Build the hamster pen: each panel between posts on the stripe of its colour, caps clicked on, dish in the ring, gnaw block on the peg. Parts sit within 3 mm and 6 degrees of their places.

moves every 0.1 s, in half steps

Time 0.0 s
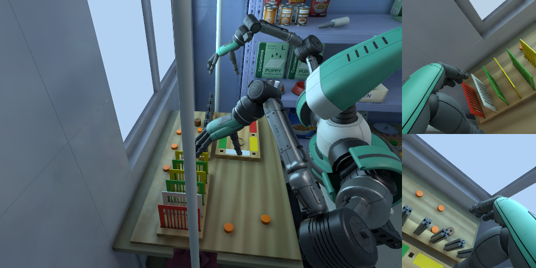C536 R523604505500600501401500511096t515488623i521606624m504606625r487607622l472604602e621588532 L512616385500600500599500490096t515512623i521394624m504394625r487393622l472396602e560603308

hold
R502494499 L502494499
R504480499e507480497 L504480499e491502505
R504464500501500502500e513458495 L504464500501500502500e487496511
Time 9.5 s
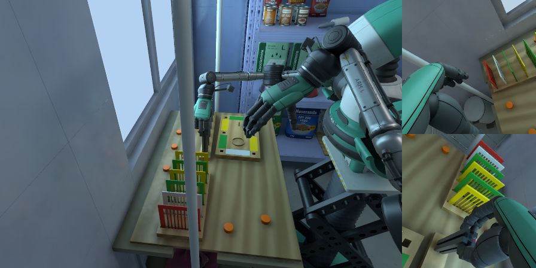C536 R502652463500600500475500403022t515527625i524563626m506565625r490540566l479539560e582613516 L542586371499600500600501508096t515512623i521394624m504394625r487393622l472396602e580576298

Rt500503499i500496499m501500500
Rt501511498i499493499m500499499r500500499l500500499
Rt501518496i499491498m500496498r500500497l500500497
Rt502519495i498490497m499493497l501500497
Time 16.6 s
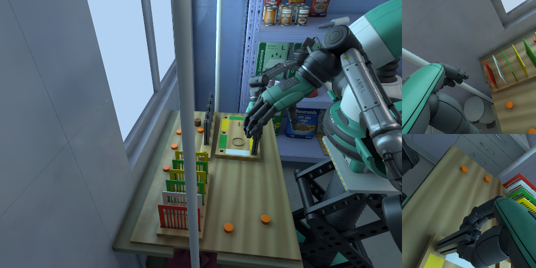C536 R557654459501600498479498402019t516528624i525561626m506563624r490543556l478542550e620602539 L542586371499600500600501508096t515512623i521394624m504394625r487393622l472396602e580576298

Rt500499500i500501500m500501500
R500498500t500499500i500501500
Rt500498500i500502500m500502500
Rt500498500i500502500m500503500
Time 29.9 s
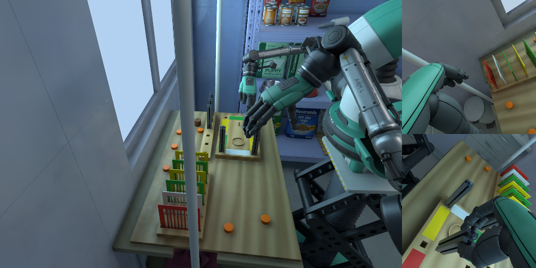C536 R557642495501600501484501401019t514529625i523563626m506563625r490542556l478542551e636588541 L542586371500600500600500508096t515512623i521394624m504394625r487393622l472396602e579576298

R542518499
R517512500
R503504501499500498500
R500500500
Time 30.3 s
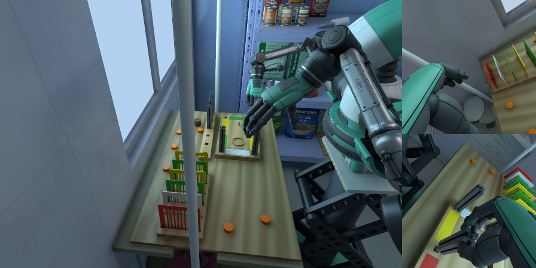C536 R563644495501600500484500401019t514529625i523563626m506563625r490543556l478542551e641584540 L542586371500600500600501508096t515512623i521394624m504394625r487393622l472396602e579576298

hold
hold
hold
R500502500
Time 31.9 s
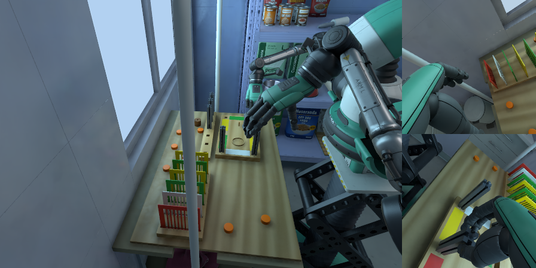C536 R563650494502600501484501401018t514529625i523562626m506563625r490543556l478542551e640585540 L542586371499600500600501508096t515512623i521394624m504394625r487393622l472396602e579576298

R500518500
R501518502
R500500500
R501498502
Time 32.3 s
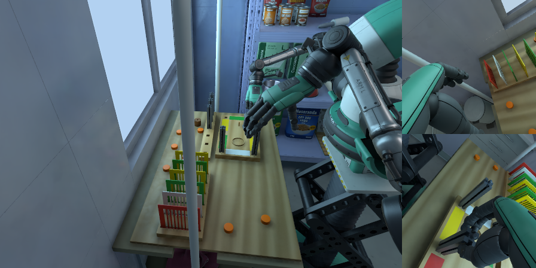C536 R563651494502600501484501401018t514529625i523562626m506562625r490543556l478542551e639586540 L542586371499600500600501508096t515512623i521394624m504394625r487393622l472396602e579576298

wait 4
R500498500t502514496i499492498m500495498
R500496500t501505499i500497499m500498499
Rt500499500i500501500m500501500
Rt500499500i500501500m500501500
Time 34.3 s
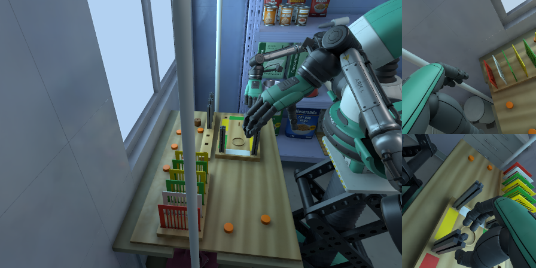C536 R562645495502600501480501402039t515520625i524574625m506573625r490540565l478540559e640585540 L542586371499600500600501508096t515512623i521394624m504394625r487393622l472396602e579576298

R443476509500540500500
R427480510501552502500
R423484510501556502500
R421486513501558502500
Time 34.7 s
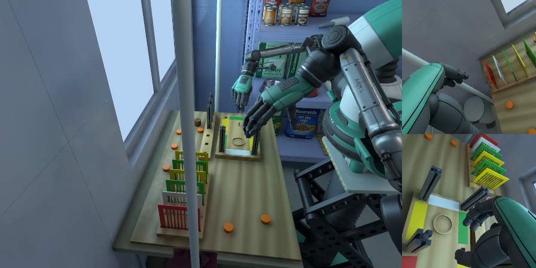C536 R547641497502600500448501415039t515520625i524574625m506573625r490540566l479539560e636588541 L542586371499600500600501508096t515512623i521394624m504394625r487393622l472396602e579576298

R421486513501558502500
R420488515501558502500
R421488517501560504500
R422490519501560504500
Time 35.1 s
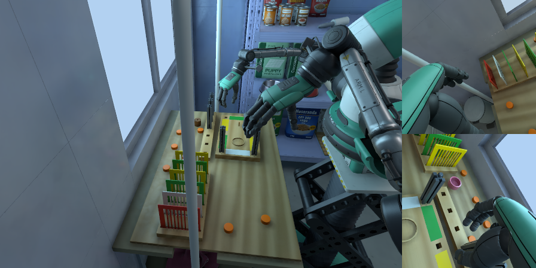C536 R530638501502600499417501445039t515520625i524574625m506573625r490540566l479539560e627594541 L542586371499600500600501508096t515512623i521394624m504394625r487393622l472396602e579576298

R423490523501558502500
R425496528503558501500
R427502534503558501500
R441512535503550501500
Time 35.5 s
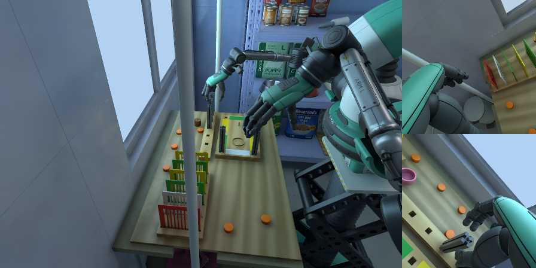C536 R514637507501600499401501485039t515520625i524574625m506573625r490540566l479539560e616601538 L542586371499600500600501508096t515512623i521394624m504394625r487393622l472396602e579576298

R461522534503540503500
R480534527503526501500
R495548515501512502500
R500554506
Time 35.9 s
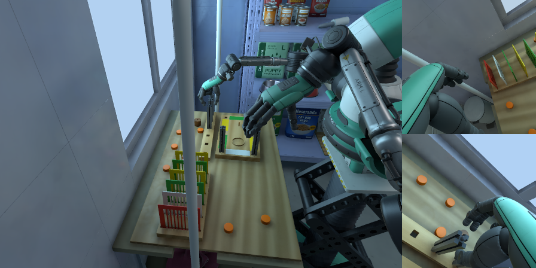C536 R509646513500600500400500506039t515520625i524574625m506573625r490540566l479539560e613605537 L542586371499600500600501508096t515512623i521394624m504394625r487393622l472396602e579576298

R501546502
R500530500
R500514500
R500502500
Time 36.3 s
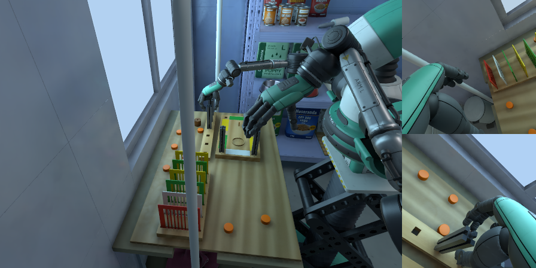C536 R509652513500600500400500506039t515520625i524574625m506573625r490540566l479539560e614606537 L542586371499600500600501508096t515512623i521394624m504394625r487393622l472396602e579576298

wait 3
Rt500504499i500498500m500497500
Rt500507499i500496500m500495500
Rt500506500m500495500
Ri500496500m500495500
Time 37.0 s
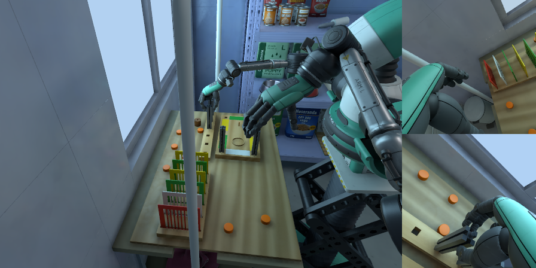C536 R509652513500600500400500505028t515526624i524570625m506568625r490540566l479539560e614606537 L542586371499600500600501508096t515512623i521394624m504394625r487393622l472396602e579576298

Rt500503500i500496500m500495500
Rt500504500i500496500m500495500
Rt500505500i500496500m500495500
Rt500499500i500496500m500499500
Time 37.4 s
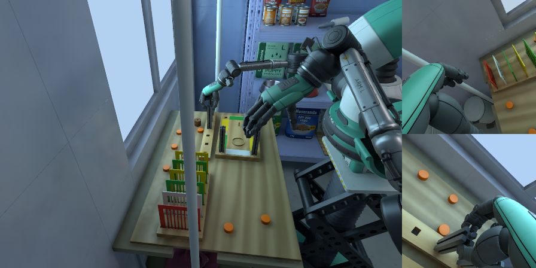C536 R509652513500600500400500505022t515528625i524565625m506564626r490540566l479539560e614606537 L542586371499600500600501508096t515512623i521394624m504394625r487393622l472396602e579576298

Ri500496500m500500499
Rt500505499i499500500m500497499
Rt501514497i499498499m500494498r500501498l500500498
Rt502519495i499495498m500492497r500500497l501500497
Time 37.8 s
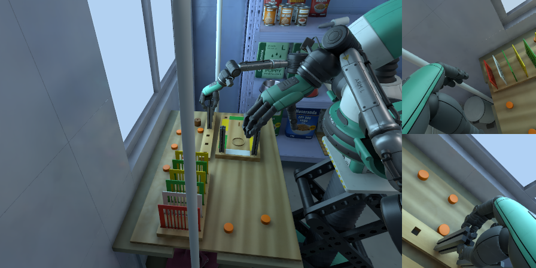C536 R509652513500600500400500505020t515529624i523565625m506563625r490540565l479539559e614606537 L542586371499600500600501508096t515512623i521394624m504394625r487393622l472396602e579576298

R500498500t501518494i499493497m500490496r500500497
R500488500t501517495i499493498r500500497l501500497
R501476497m499490496r500500497
R503470497r500500497l500500497
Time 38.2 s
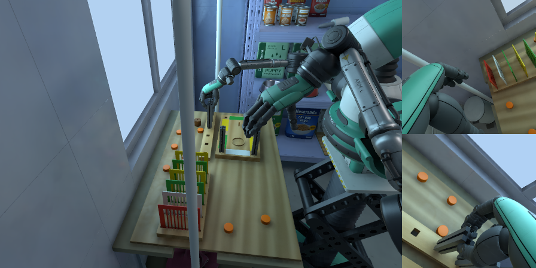C536 R509648513499600500400499505019t516530624i523564625m506563625r490540561l479539556e614606537 L542586371499600500600501508096t515512623i521394624m504394625r487393622l472396602e579576298

R511472494499502498500r500500497
R531476480499506498500
R554478462500508500500r500501498l500501498
R570482452500510500500
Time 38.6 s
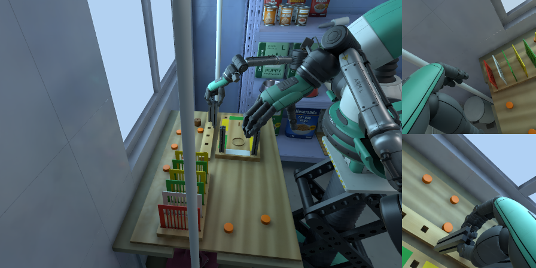C536 R517644507500600500400500510019t516530624i523564625m506563625r490540558l479540553e617603538 L542586371500600500600500508096t515512623i521394624m504394625r487393622l472396602e579576298

R572490452499510498500
R551500466497508499500i500493498r500501499l500501499
R527510481
R512510491499502498500
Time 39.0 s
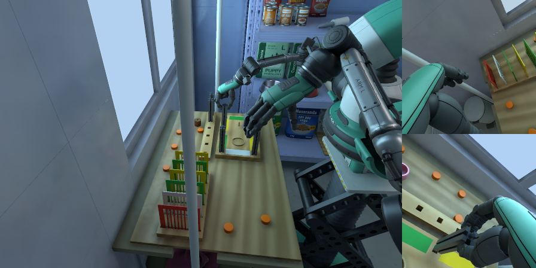C536 R526644500500600499401500515019t516530624i524564625m506563625r490541557l478541552e624598540 L542586371499600500600501508096t515512623i521394624m504394625r487393622l472396602e579576298

Rt500517495r499501499l500501499
R500500500499500498500
R500498500
hold
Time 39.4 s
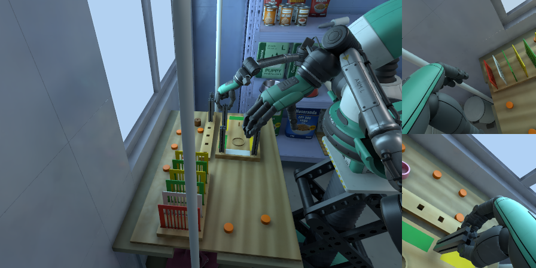C536 R527644500501600499401501515019t515530624i524564625m506563625r490542556l478542551e624599540 L542586371499600500600501508096t515512623i521394624m504394625r487393622l472396602e579576298

R500500500
R500504500503496501500
R503508501503494501500
R503510501
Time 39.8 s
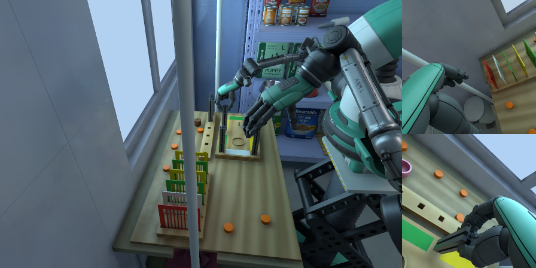C536 R527646500501600500401501512019t515530624i524564625m506563625r490542556l478542551e624598540 L542586371499600500600501508096t515512623i521394624m504394625r487393622l472396602e579576298

R502510499
R500510500
R500510500
R500512500
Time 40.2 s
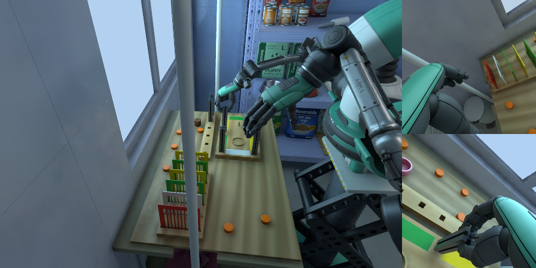C536 R527648500500600500401500512019t515530624i524564625m506563625r490542556l478542551e624599540 L542586371499600500600501508096t515512623i521394624m504394625r487393622l472396602e579576298

R500514500
R500516500
R500518500
R503520501
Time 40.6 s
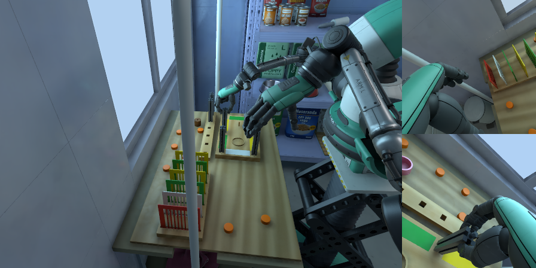C536 R527650500500600500401500512019t515530624i524564625m506563625r490542556l478542551e624599540 L542586371499600500600501508096t515512623i521394624m504394625r487393622l472396602e579576298

R503520501
R500520500
R500518500
R498500501500500500500
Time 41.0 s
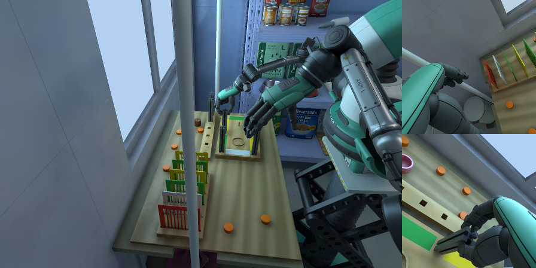C536 R527651500500600500401500512018t515530624i524564625m506563625r490542556l478542551e624600540 L542586371499600500600501508096t515512623i521394624m504394625r487393622l472396602e579576298

R501500502
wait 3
Rt502517495m500489496r500501499
Rt502516495i499495499m500490496
R500500500t501508498i499497499m500495498
R500498500t499500500i500501500m499500500r500499501
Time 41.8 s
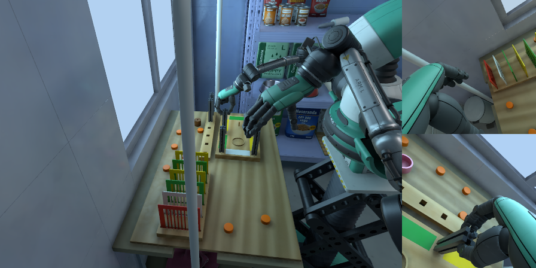C536 R527651501500600500401500512019t515529624i524564625m507563625r490543556l478542551e624599540 L542586371499600500600501508096t515512623i521394624m504394625r487393622l472396602e579576298

R500496500t500499500m499501500
Rt500499500i500502500m500502500
Rt500498500i500502500m500502500
Rt500497500i500503500m500503500
Rt500492500i500507501m500508500r500499504l500499501
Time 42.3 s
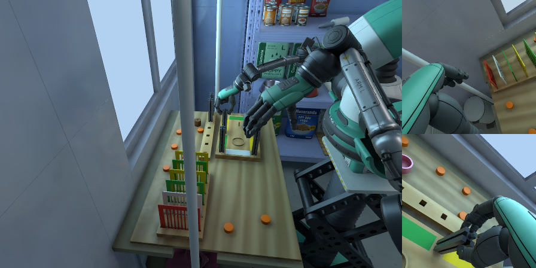C536 R527651501500600500401500512025t515526625i524567625m506566625r490542557l478542551e624599540 L542586371499600500600501508096t515512623i521394624m504394625r487393622l472396602e579576298

Rt500494500l501498505
Ri500504500l500499504
Rr500500505l500499503
R502490499l500500502
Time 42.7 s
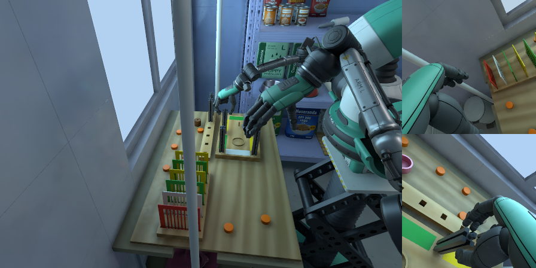C536 R527651501500600500401500512038t515521625i524573625m506573625r490541561l478540555e624599540 L542586371499600500600501508096t515512623i521394624m504394625r487393622l472396602e579576298

R502476499r500500504
R498462501l501500502
R497452503r500500502
R480452514502498499500l500500502
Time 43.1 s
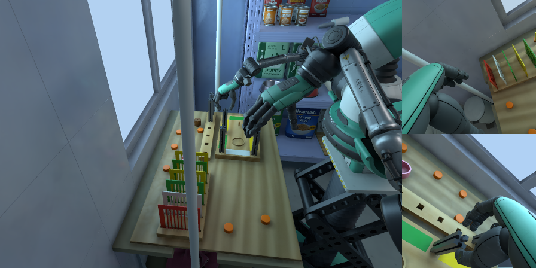C536 R527645501500600500401500512038t515520625i524573625m506574625r490541565l478540557e624598540 L542586371499600500600501508096t515512623i521394624m504394625r487393622l472396602e579576298

R456458531502496499500l500500502
R439474555499494498500
R435492578497494499500
R448514590498494501500
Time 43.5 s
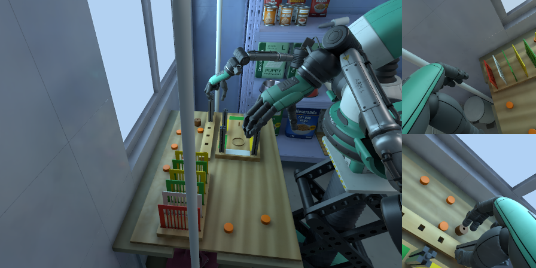C536 R515637512501600500400501509038t515520625i524573625m506574625r490541566l478539559e617602539 L542586371499600500600501508096t515512623i521394624m504394625r487393622l472396602e579576298

R468532596501494502500
R483544579501494502500
R495550549
R500548523
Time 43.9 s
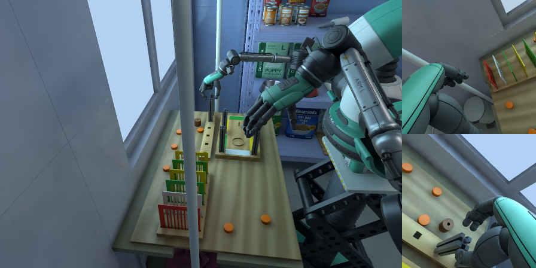C536 R511646529500600500400500505038t515520625i524573625m506574625r490541566l478539559e617603538 L542586371499600500600501508096t515512623i521394624m504394625r487393622l472396602e579576298

R502542510
R501526502
hold
R500500500
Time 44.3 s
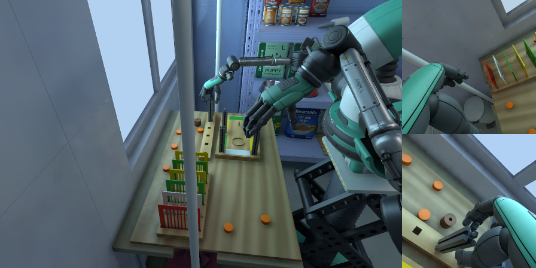C536 R511652530500600500400500505038t515520625i524573625m506574625r490541566l478539559e618604538 L542586371499600500600501508096t515512623i521394624m504394625r487393622l472396602e579576298

hold
Rt500502500m500499500
Rt500506500i500496500m500495500
hold
Rt500505500i500496500m500495500
